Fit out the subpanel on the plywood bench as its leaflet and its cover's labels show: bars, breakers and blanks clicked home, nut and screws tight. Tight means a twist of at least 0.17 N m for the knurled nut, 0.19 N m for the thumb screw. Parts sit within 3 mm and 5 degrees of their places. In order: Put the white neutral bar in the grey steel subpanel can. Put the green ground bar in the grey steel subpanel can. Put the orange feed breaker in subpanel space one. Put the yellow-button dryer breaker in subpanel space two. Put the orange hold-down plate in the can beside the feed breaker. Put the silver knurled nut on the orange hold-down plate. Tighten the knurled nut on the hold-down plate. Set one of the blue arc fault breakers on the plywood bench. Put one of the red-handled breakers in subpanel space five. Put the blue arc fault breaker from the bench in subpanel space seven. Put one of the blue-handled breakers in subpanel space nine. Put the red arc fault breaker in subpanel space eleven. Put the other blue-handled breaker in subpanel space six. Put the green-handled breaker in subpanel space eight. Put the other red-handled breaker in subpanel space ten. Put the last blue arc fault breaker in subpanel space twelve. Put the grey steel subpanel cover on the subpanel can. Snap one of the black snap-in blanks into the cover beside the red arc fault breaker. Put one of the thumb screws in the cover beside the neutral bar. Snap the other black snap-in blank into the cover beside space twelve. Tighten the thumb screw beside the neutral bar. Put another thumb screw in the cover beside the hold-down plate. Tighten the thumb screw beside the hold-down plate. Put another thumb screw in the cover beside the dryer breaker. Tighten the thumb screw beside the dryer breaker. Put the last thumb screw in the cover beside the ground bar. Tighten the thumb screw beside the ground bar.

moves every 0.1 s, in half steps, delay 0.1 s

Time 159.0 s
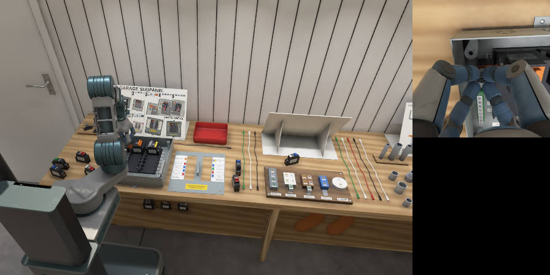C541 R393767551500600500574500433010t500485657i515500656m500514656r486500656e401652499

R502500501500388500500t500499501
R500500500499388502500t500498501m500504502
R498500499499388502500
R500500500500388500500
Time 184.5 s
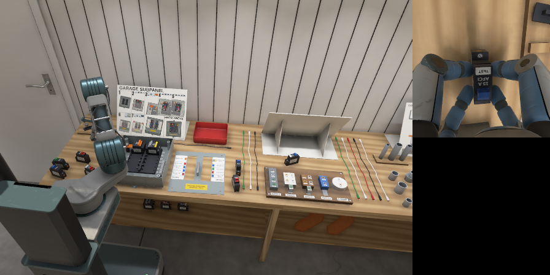C541 R357776564485598514577503563035t500473656i528500656m500527656r473500656e388660510

Rt500495500i504500500m500504500r495500500
Rt500488500i512500500m500512500r488500500
Rt500486501i513500501m500513501r487500501
Rt500492501i509500501m500509501r492500501
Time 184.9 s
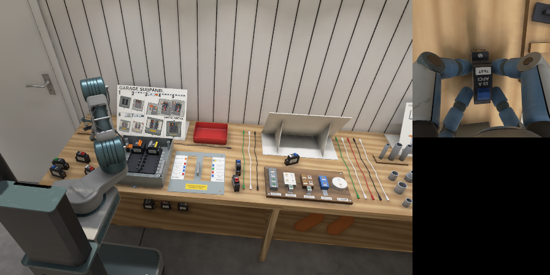C541 R357776564485598514577503563052t500464656i535500657m500535657r465500657e388660510

Rt500498501i503500501m500503501
hold
Ri499500500
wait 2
Rt500497501i504500501m500502501r496500501
Rt500485504i519500503m500515504r479500503
Rt500469504i555500498m500534504r451500500
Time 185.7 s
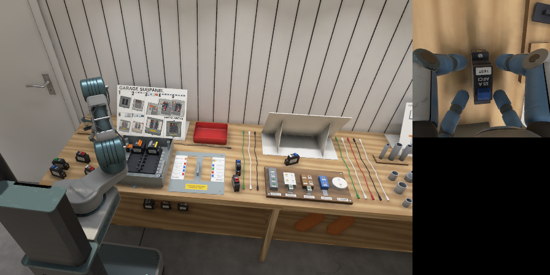C541 R357776564485598514577503563065t500458658i543500658m500542658r457500658e388660510

Rt500459500i570500486m500543500r436500490
Rt500464496m500539496r444500483
Rt500477495i536500480
Ri516500488r482500488
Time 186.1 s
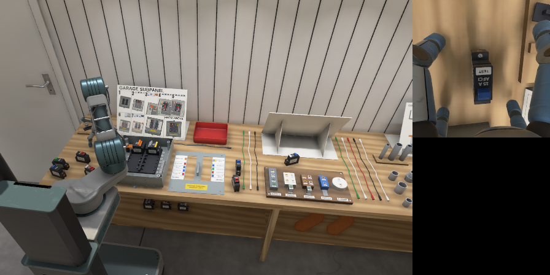C541 R357776564485598514577503563155t500413659i610500649m500586660r392500650e388660510

Ri510500492r488500491
Rt500499500i505500496r492500493
R500478500t500513500m500489499
R500442500m500488500
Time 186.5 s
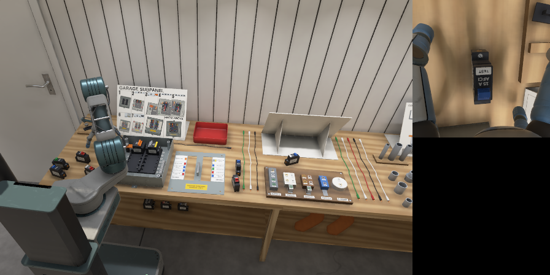C541 R357776564485598514577503563160t500407657i624500638m500593658r377500639e388659509

R498424496501494498500t500511500m500489500
R495436491502484494500t500511500m500490500
R488456486504468488500t500512500m500489500
R482470478507450482500t500511500m500490500
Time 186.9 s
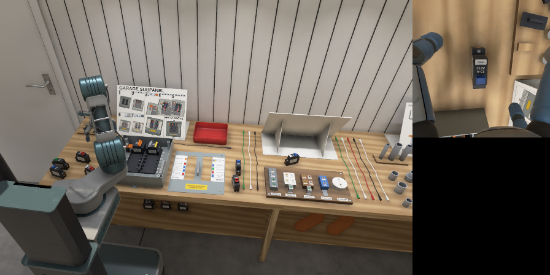C541 R356762563486598515572499570134t500424658i624500638m500578658r376500638e389654501

R479480468506438479500t500511500m500490500
R476490460505434478500t500511500m500490500
R474496462505436478500t500511500m500490500
R473500463503436477500t500512500m500490500
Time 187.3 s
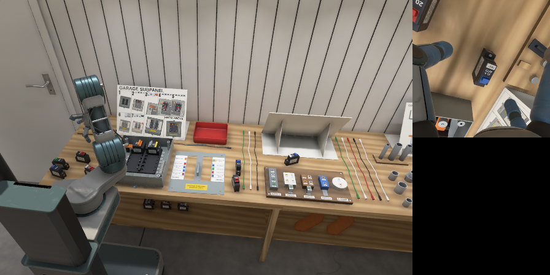C541 R352758556494599515533488594108t500439658i624500638m500566658r376500638e386652496

R475500464503436477500t500512500m500489500
R476500466500436477500t500512500m500489500
R477500464497436478500t500512500m500488500
R477500464497436478500t500506500m500488500
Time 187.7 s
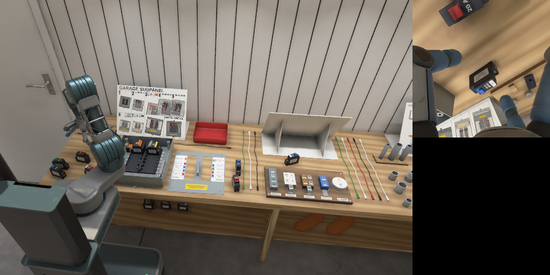C541 R347758549503599516483485597080t500454658i624500638m500553658r376500638e380651493

R477500464497436478500t500502499m500496499
R477500464496436476500t500509498i499500501m500488497r501500501
R475500464493436477500t500502500i499500500m500494500r500500499
R475502464490436477500t500508498i499500501m500486497r501500501
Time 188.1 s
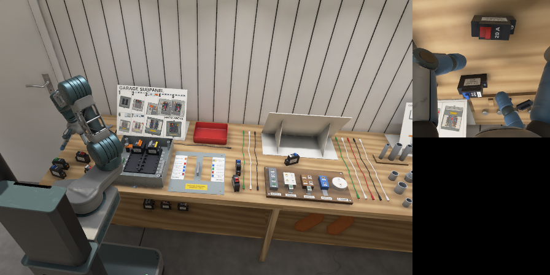C541 R342758541512598517438494578061t500462657i624500638m500542657r376500639e375650491

R477502464490436477500t500497501i501500499m500499501r499500499
R477500464490436477500i501500499
R479506468489444478500
R483520476491458483500
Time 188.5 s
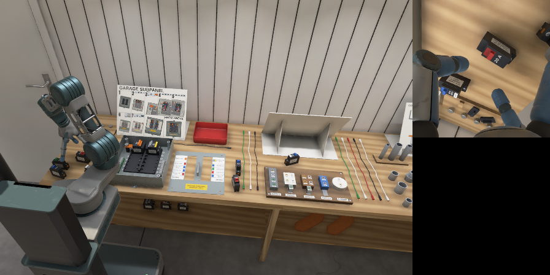C541 R337758533520596517409512540058t500461657i624500638m500538657r376500638e368651489

R490522487495474491500e478514503
R497512495498488496500m500501500
hold
hold
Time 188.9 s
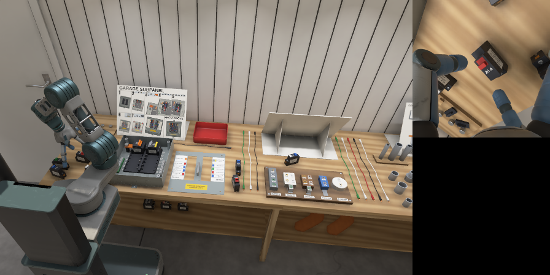C541 R336761531524595518405519524060t500460658i624500638m500540658r376500638e365652490

R498500499
R501510498499502502500
R501530498499504502500
R500542500
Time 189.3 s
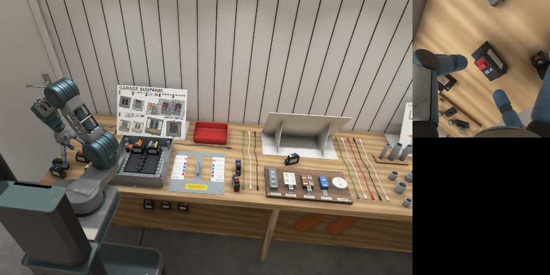C541 R336763531523596517405519525060t500460658i624500638m500540658r376500638e363653491

R499538502500502500500
R500530500
R501528498
R500522500
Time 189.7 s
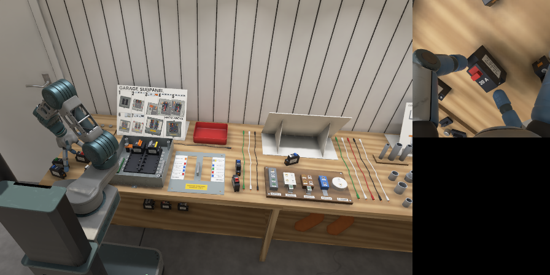C541 R336771531524596517405519526060t500460658i624500638m500540658r376500638e359656493

R500510500
hold
Rt500506500m500494500
Rt500502499m500497499
Rt500508498i497500503m500489497r502500502
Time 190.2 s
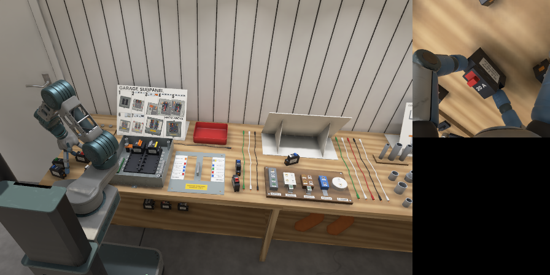C541 R336773531524596517405519526057t500462658i624500638m500538658r376500638e359657493

Rt500513495i494500505m500479492r505500505
Rt500517494i493500506m500473489r507500506
Ri493500505m500478491r507500506
Rt500516494i493500505r507500505
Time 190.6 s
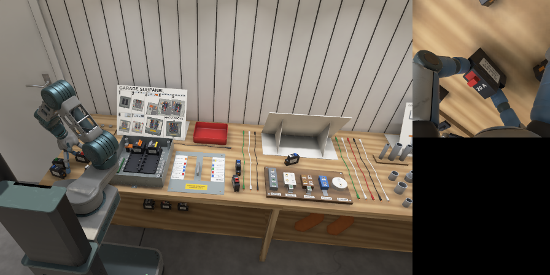C541 R336773531524596517405519526047t500466656i618500643m500532656r382500643e358657493

Ri493500505r507500505
Ri493500505r507500505
R500494500i493500505r507500505
R500488500i493500504r507500505
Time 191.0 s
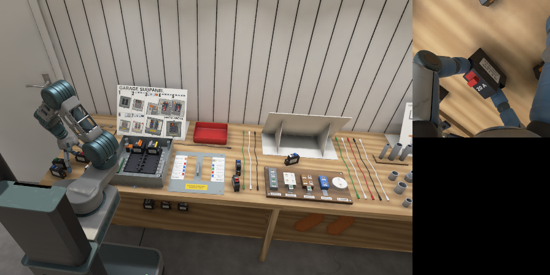C541 R336773531524596517405519526047t500466656i609500649m500532656r390500649e359657493

R502476501i493500504r506500504
R500464500i492500504r503500502
R500450500
R500444500i494500503
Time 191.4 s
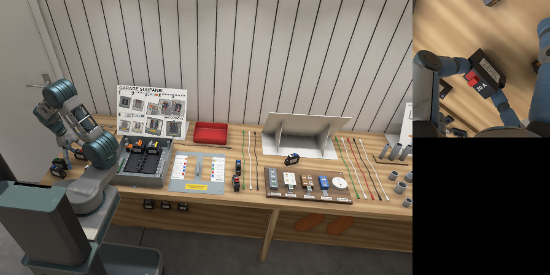C541 R336765531524596517405519526047t500466656i601500654m500532656r395500653e363654491

R500462500
R500486500
hold
hold
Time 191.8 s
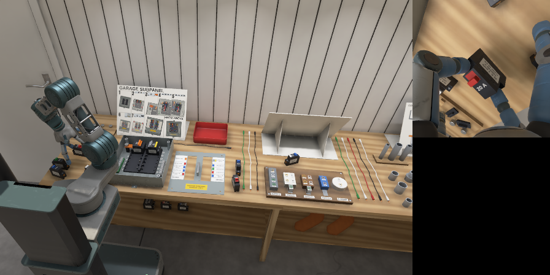C541 R336761531524596517405519526047t500466656i598500656m500532656r395500653e365652490

R508462499
R523430500
R557444496498498499500
R589478494498496499500
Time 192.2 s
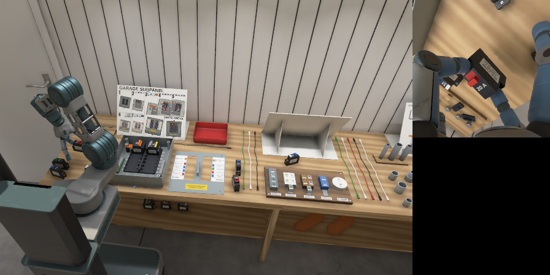C541 R341751530524596517405519525047t500466656i597500656m500532656r395500653e374648486

R606494495498496499500
R613498493497496500500
R612500494497496500500
R612500494498496499500
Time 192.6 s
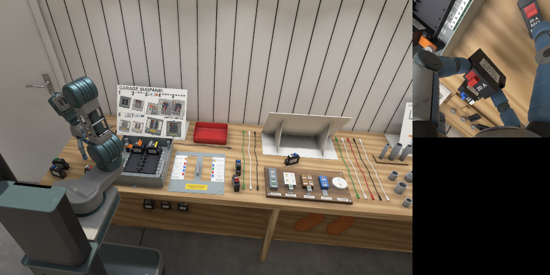C541 R365751529522596516404519521047t500466656i597500656m500532656r395500653e391646479

R609498498498496499500
R608498502500494500500
R606498515498494499500
R604500527498492499500
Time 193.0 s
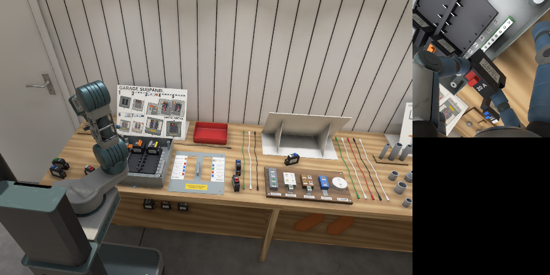C541 R388750530522596516403519517047t500466656i597500656m500532656r395500653e404645471

R597502536498490499500
R588506534498492499500
R563522527
R538542517501498498500
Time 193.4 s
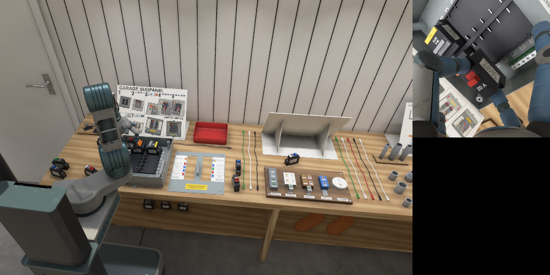C541 R406753537521597516403519511047t500466656i597500656m500532656r395500653e407645473

R517558508
R506560502
R498538499
R496512499
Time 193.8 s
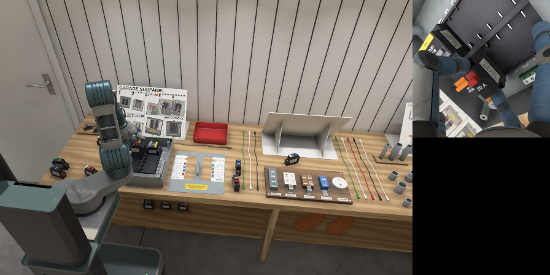C541 R409764538522596516403520511047t500466656i597500656m500532656r395500653e405647481

hold
hold
hold
R500500500
R500502503
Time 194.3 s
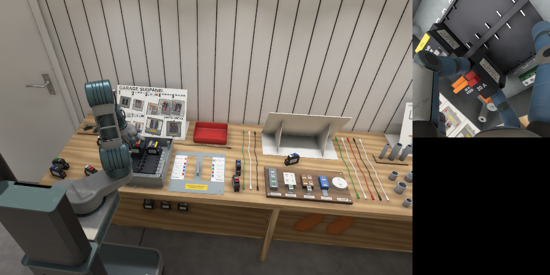C541 R409764538522596516403520511047t500466656i597500656m500532656r395500653e405647481

R501504506
R501506506502498501500
R501508506
R502510501
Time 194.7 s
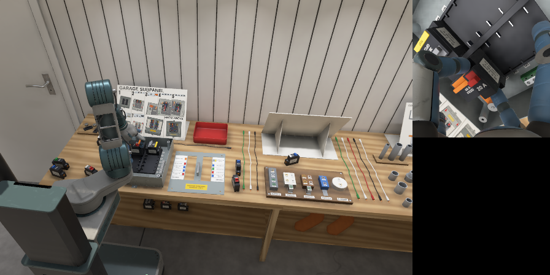C541 R409765539521596517402519510047t500466656i597500656m500532656r395500653e405648483

R500510500
R500510500
R500510500
R500510500e502508507
